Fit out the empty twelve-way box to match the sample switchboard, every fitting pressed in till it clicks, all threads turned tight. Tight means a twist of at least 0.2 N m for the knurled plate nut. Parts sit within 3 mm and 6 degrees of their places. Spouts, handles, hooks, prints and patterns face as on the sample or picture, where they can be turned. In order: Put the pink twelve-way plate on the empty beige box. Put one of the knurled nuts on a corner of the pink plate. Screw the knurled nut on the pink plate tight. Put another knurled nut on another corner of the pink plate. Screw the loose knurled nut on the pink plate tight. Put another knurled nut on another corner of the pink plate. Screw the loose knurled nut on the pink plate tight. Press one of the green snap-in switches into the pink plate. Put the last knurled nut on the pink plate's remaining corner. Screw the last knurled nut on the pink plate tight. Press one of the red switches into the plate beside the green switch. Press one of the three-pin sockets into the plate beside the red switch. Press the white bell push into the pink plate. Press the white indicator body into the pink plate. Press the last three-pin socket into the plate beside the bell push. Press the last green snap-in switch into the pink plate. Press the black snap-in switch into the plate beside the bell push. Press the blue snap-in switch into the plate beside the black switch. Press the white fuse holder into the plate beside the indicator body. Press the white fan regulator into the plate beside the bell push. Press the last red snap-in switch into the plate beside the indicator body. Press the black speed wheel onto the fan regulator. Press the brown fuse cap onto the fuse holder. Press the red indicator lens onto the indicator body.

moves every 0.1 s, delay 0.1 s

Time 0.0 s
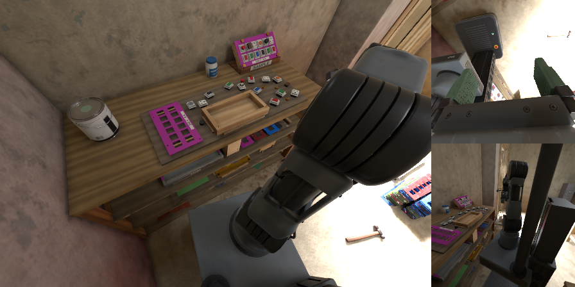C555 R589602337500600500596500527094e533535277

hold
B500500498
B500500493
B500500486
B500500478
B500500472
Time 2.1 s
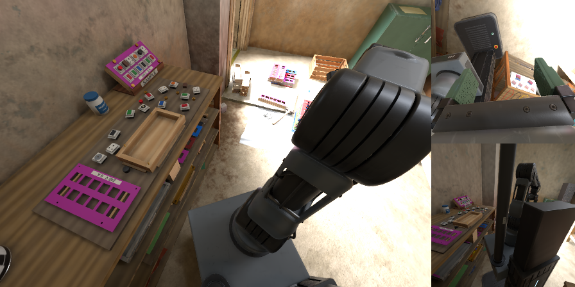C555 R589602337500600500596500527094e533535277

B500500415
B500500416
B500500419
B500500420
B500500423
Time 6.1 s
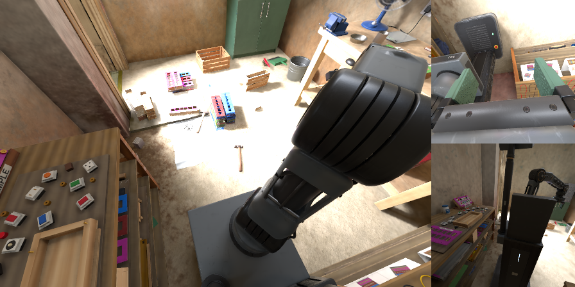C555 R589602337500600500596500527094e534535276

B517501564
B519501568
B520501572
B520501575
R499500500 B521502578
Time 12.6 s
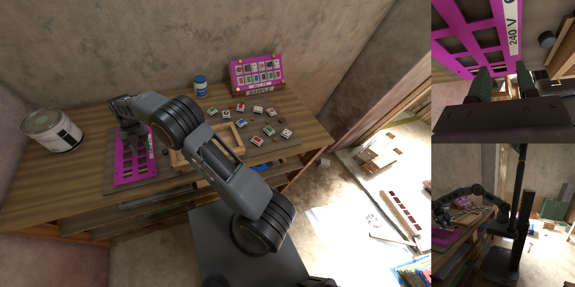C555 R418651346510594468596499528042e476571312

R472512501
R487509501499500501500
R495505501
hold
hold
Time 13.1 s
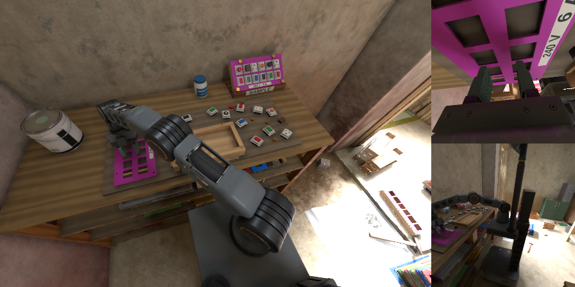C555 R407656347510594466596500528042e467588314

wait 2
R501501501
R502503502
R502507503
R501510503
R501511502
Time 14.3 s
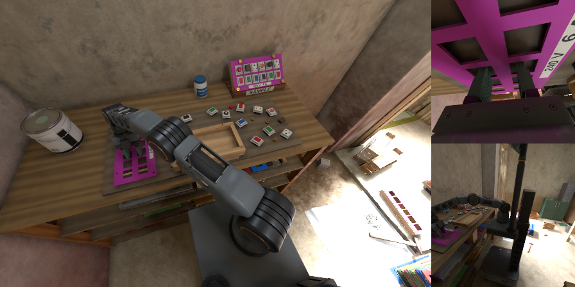C555 R408662348509594466596500527042e467591315

R500500500
hold
R500500500500500500465
hold
hold
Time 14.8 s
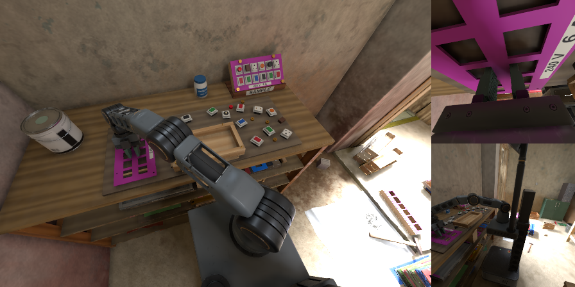C555 R408662348509594466596500527024e467591315

R501499500
R501494500
R501487501
R503478501501502500500
R508471501501506500500
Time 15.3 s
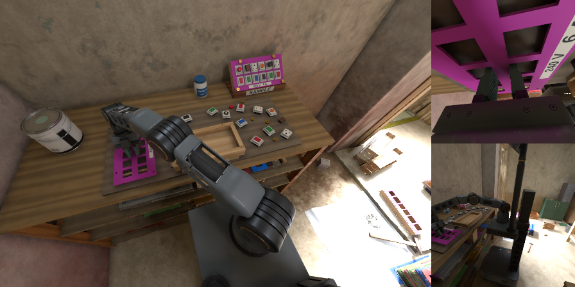C555 R408660348509594466596500527023e467590315

R521469502500513500500
R534470504499521500500
R546476506500529500500
R552484506500533499500
R556491507500535499500
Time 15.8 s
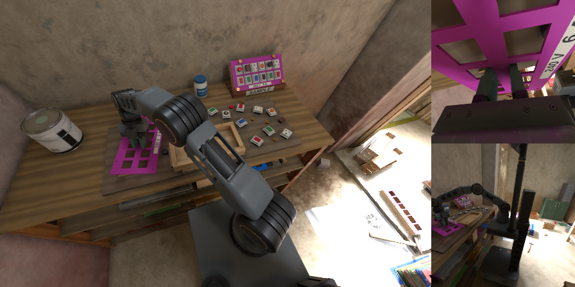C555 R422645349498594466600500495023e480567313

R557497507500535499500
R557499507500535500500
R557500508500536500500
R557500508499535499500
R557500508499534499500
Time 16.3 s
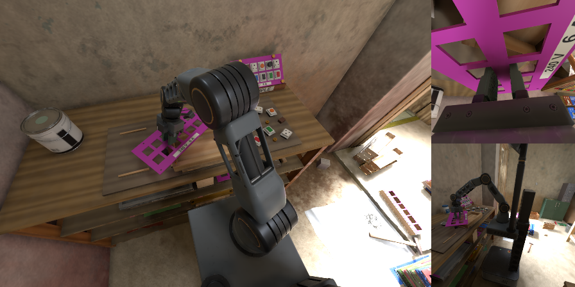C555 R453643353476594475574501433023e502548307

R551504507500531499500
R544507506500527499500
R530509505500519499500
R517509503500510499500
R507506501
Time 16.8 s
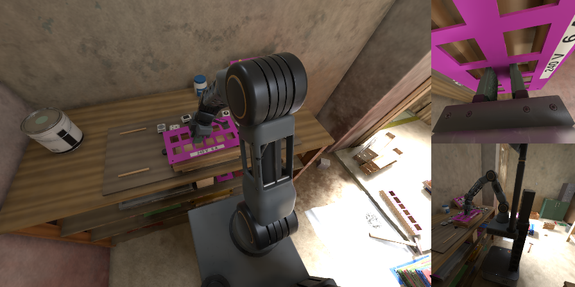C555 R478646355466594490529500404023e515542302

hold
R500500500500500500500
hold
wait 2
R499501500
R499503500500499500500
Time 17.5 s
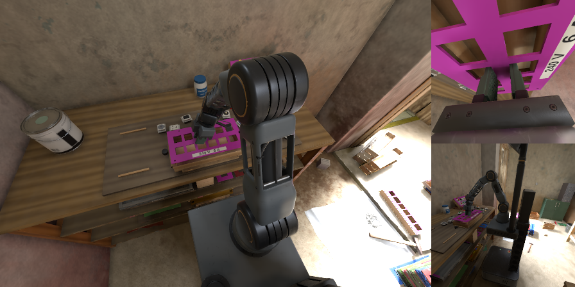C555 R480648356466594491526500403023e516542303

R500504500
R500505500
R500506499
R500506499
R501506500
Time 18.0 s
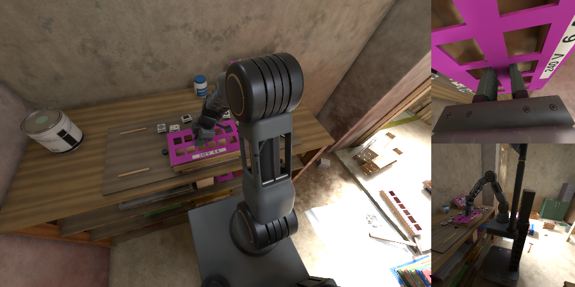C555 R479651355466594490526500404023e515543304

R501507500
R500506500
R500504500
R500502500
hold
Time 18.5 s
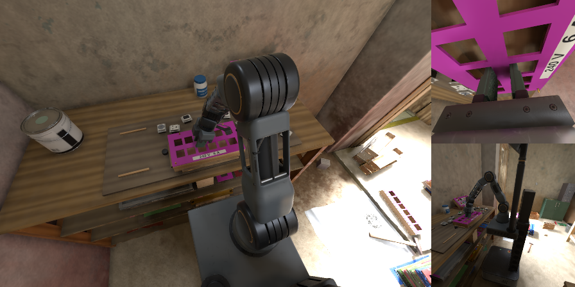C555 R479653356466594491526501404023e514544306

hold
R500502499499500499510
hold
hold
hold
hold
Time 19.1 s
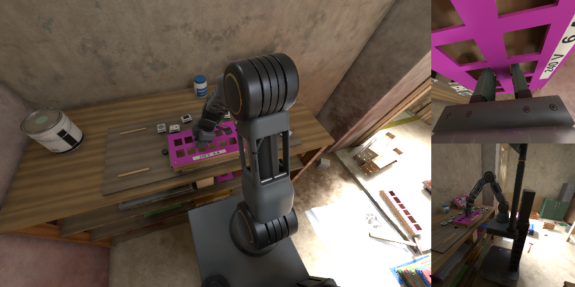C555 R479654355466594491526500404033e514545306

R500500500500500500500
R500498500
R500492500
R504485502500498500500
R510480505500495499500
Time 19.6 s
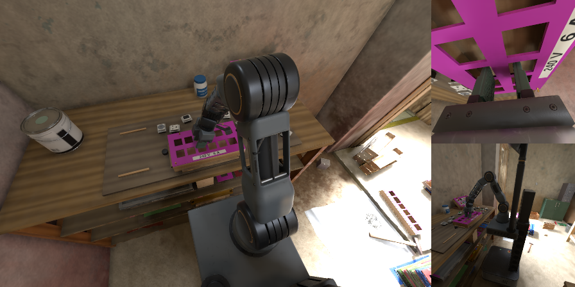C555 R479652355467594491527500404033e514544305

R522480510501490497500
R537483517502484496500
R549489523503478495497
R556496526503475494500
R560500528504473494500
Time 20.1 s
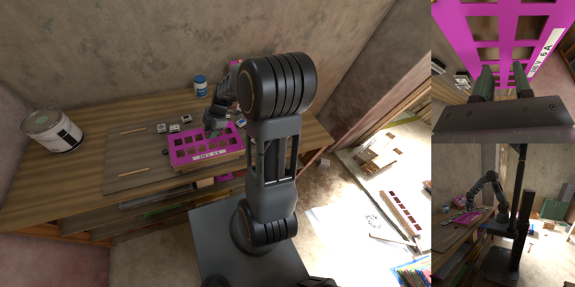C555 R495643362475596486549500413033e520543305

R561502528505473495500
R560503528506473495500
R560504529506473495500
R560508530507473496500
R560515530507473496500
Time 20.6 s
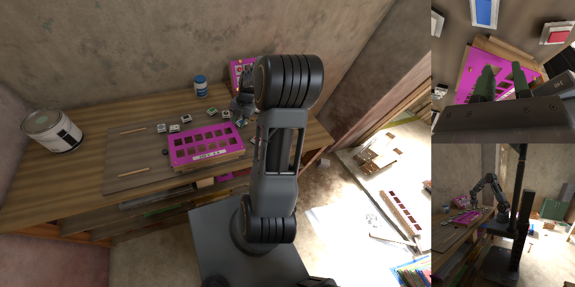C555 R528644377491599486585500447030e529548314

R559521529507473497500
R558524529507473498500
R551524526507477499500
R538521520506482499500
R524517512504488499500
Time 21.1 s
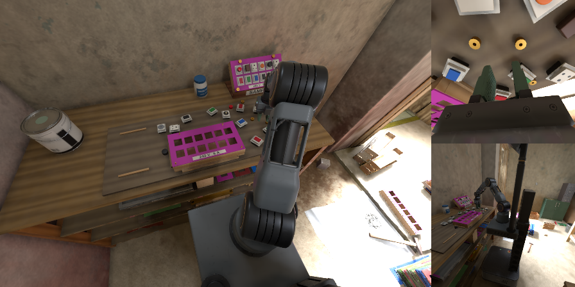C555 R559654391499600496600500493030e541559325

R511513506502494499500
R503509502
R500504501
R500502500
R500501500
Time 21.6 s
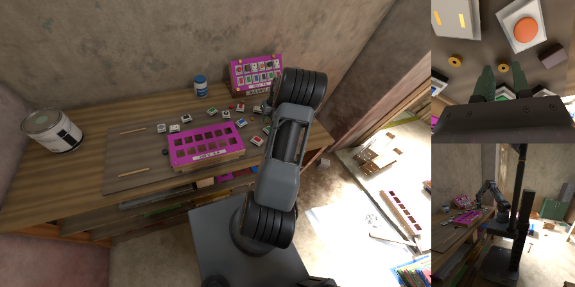C555 R566660394501600499600499504030e545563328

hold
hold
R500503500500493500500
R500506500500487500500
R500509500500487500500
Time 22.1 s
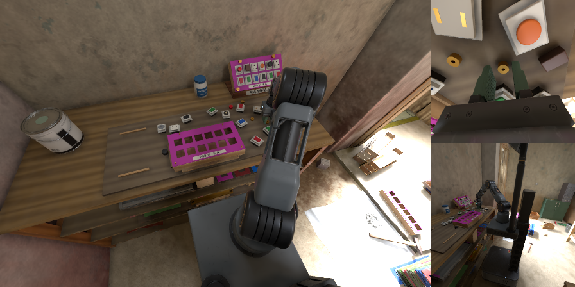C555 R566661394501600499599499511030e545564328

R500509500500491500500
R500507500
R500504500500499500470
hold
hold
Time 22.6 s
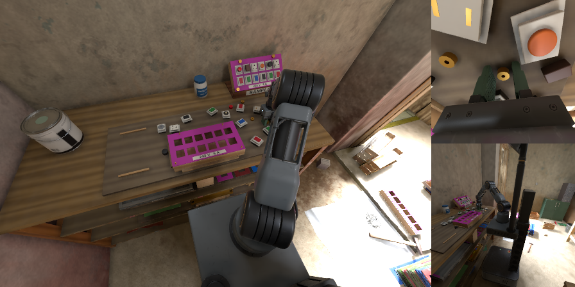C555 R566664394501600499598499522030e545565330

hold
hold
hold
R500499500
R500494500500499500500
R497488499500497500500
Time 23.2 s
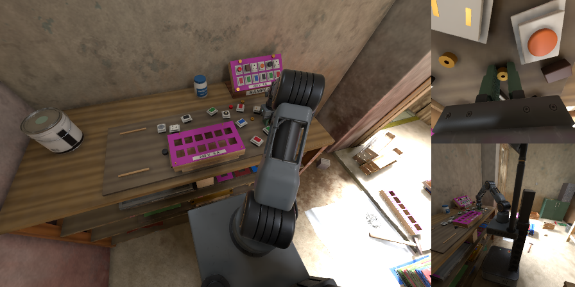C555 R566664394501600499598499522017e545565329

R488479493500489500500
R476471486500478500500
R462467477500464500500
R451468470500454500500
R445472466500448500500
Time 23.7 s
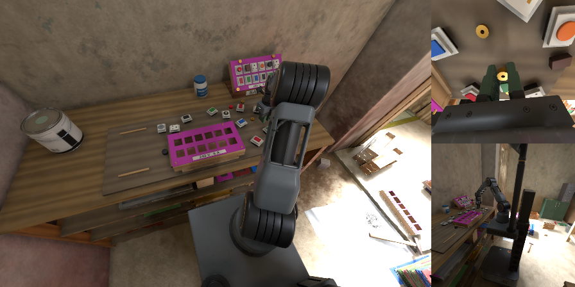C555 R556652389501600500585499553017e539555321

R443478464499446501500
R443488464499445501500
R443496465500445500500
R443499465500446500500
R442500464499445500500
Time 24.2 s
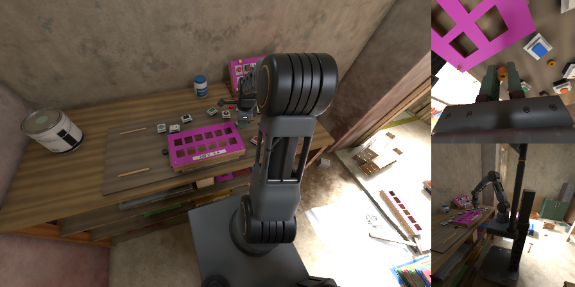C555 R525643371501600501500499600017e526542303

R442500465499445501500
R442500465499446501500
R442500464500446501500
R442500464500445501500
R442501464499445500500
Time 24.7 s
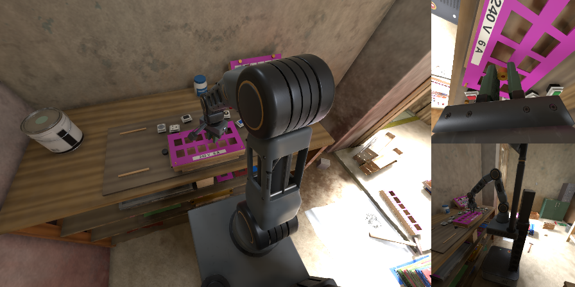C555 R493642352500600501415500552017e517538292

R443501465499446500500
R446503467499449501500
R451505470500453501500
R463506477500465501500
R476505486499478501500
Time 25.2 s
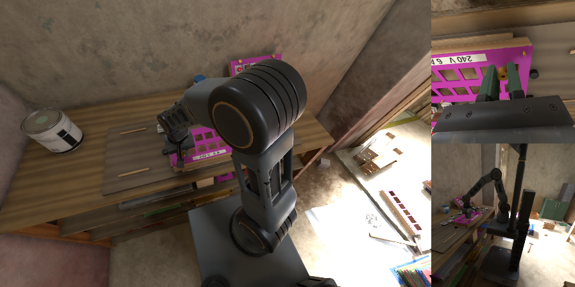C555 R464644334500600501409501458017e508539288

R488504494499489501500
hold
R500501500
hold
hold
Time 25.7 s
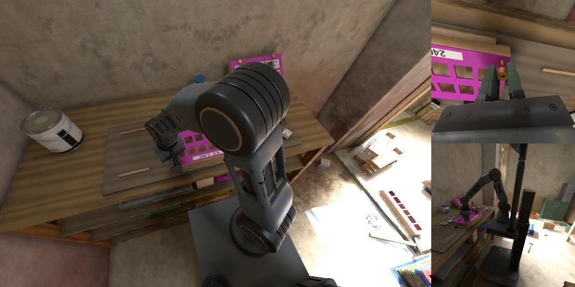C555 R457645331499600500420499440017e505540289

hold
R501504500
R501508500
R501509500
R501508500
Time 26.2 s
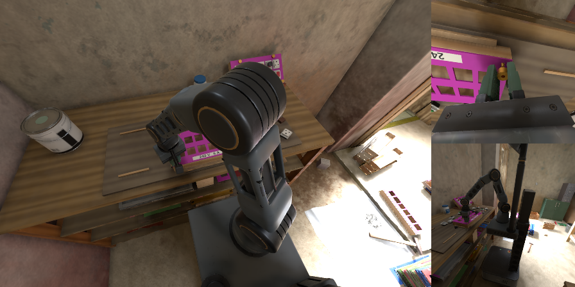C555 R457648331499600500420499440017e504540289

R500507500
R500507500
R500507500
R500507500
hold
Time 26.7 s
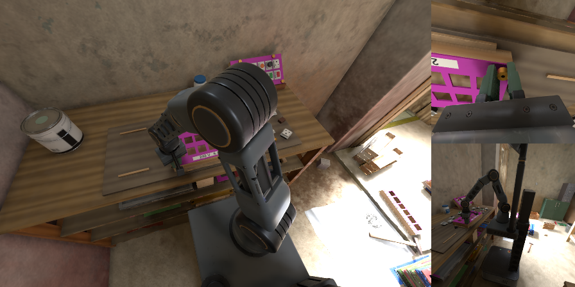C555 R457651331500600500420500440017e502541291

hold
R500504500500523500500
R500504500500547500500
R500503500500556500500
R500503501500556500500
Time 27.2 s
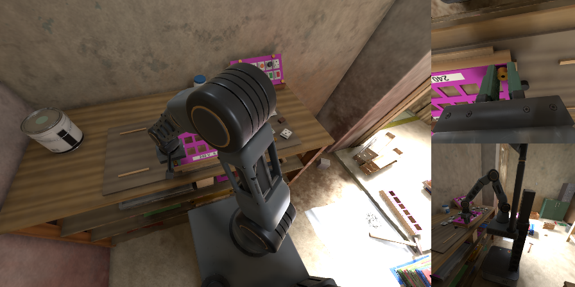C555 R457652331500600501402500480017e502542291

R500503501499556500500
R500503501499556500500
R500503501500556500500
R500503501500557500500
R500503501499557500500
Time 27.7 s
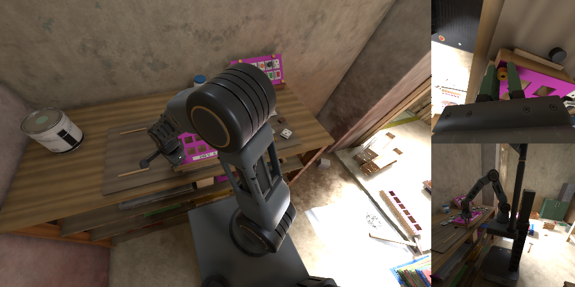C555 R458652331500600501434499575017e502542292

R500503501499556500500
R500503501499556500500
R500503501500557500500
R500503501499556500500
R500503501499556500500
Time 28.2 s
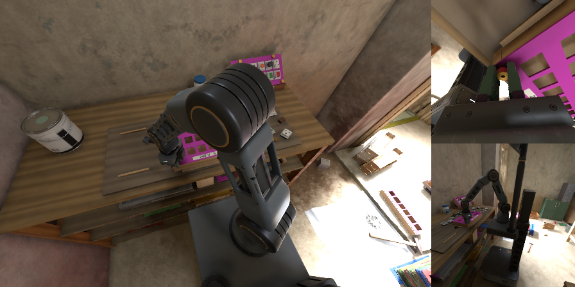C555 R458652331501600501532499595017e501542292

R500503500500556500500
R501503500500557500500
R501503500499557500500
R501503500499556500500
R501503500500556500500
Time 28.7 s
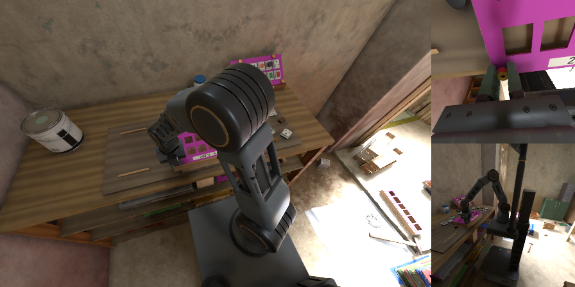C555 R458652331501600500598499519017e502542292

R501503500500556500500
R501503500500557500500
R501503500500557500500
R501503500500557500500
R501503500500556500500
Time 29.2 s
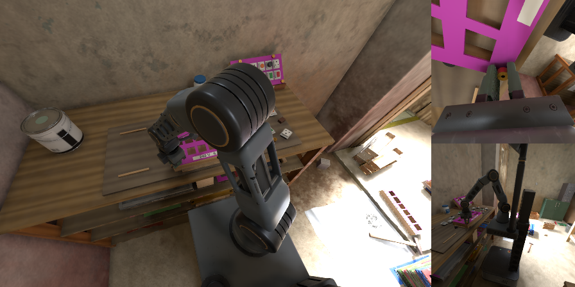C555 R457652331500600500565500424017e502542292

R501503500500556500500
R501503500500556500500
R501503500500556500500
R501503500500553500500
R501503499500533500500
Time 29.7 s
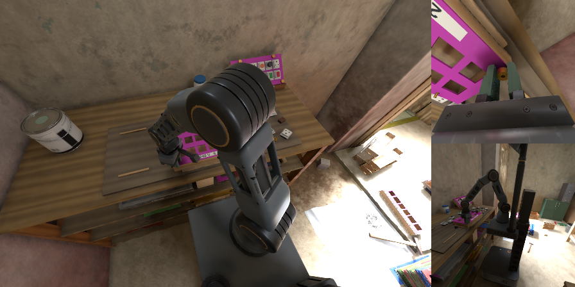C555 R457652331500600500467500406017e502542292

R501503499500512500500
hold
hold
R501503499500500500510
R501503499500500500507
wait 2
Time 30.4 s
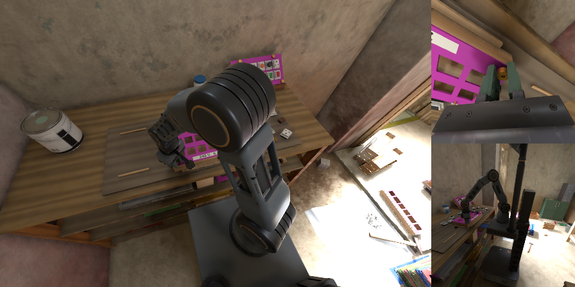C555 R457652331499600500449500414017e502542292

hold
hold
R500499500500496500500
R500499501500476500500
R500499501500454500500
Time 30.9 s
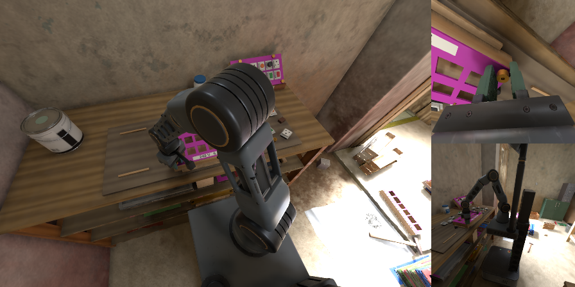C555 R458652331500600500451500413024e501542292

R500499500500443500500
R500499500500441500500
R500499500500442500500
R500499500500442500500
R499500500500441501500
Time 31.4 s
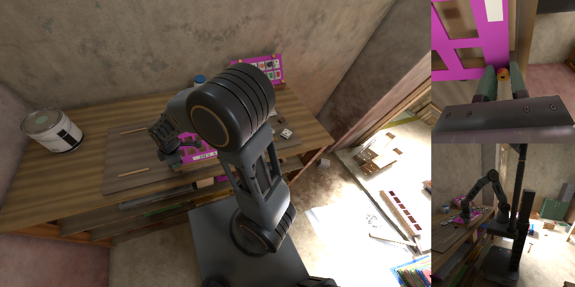C555 R458652331500600500547500412024e502542292

R500500500500441501500
R500500501500442500500
R500500500500442500500
R500500500500441500500
R501500500500441500500
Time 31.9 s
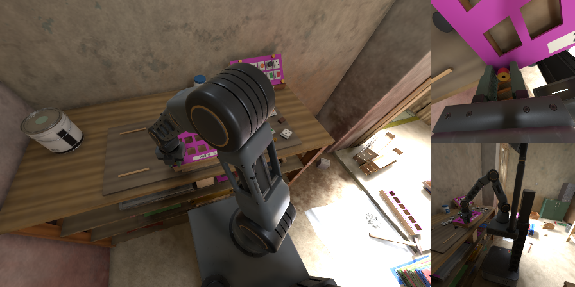C555 R457652331500600499600500502024e502542292

R500500500500442500500
R500500500500441500500
R500500500500441500500
R500500500500442500500
R500500500500441500500
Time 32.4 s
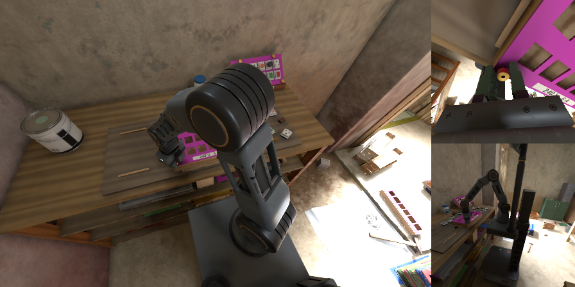C555 R457652331501600500542500591024e501542292

R500500500500441501500
R500500500500442501500
R500500500501442500500
R500500500501442500500
R500500500500441500500
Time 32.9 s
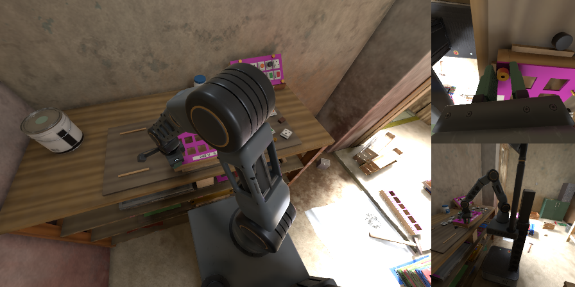C555 R457652331500600501438500578024e501542291

R501500501500441500500
R500500501500441500500
R500500500500441501500
R500500500500446501476
R500500500500467500500
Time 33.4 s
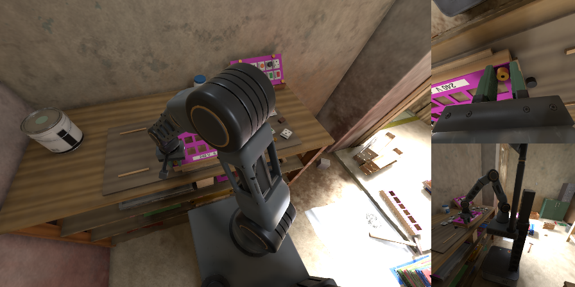C555 R457652331500600500402500479024e502542292

R500500500500488500500
hold
R500500500500504500500
R500500500500525500500
R500500500500547500500
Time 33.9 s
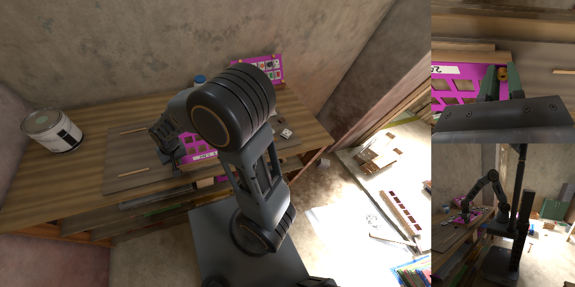C555 R457652331499600500412500453017e502542292

R500500500500557500500
R500500500500558500500
R500500500500558500500
R500500500499559500500
R500500500499559500500
